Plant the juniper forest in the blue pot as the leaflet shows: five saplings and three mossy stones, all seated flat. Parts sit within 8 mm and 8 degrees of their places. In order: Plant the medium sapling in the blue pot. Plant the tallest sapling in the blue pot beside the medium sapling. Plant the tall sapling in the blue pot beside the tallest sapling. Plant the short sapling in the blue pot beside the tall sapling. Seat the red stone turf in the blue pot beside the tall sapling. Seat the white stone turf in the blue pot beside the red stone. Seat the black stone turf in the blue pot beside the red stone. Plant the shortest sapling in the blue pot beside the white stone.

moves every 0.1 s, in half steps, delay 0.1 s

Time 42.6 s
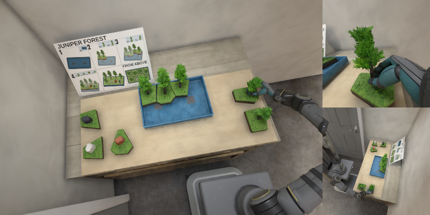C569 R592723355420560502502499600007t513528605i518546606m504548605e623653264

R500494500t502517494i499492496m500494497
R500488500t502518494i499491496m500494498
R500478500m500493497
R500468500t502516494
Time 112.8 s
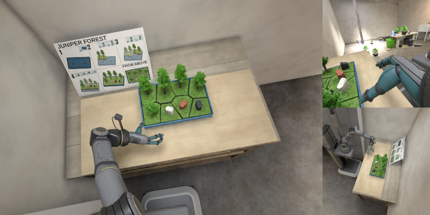C569 R476697302546566560580500440081t513490603i517586605m504590605e468628231

hold
hold
hold
hold
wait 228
done
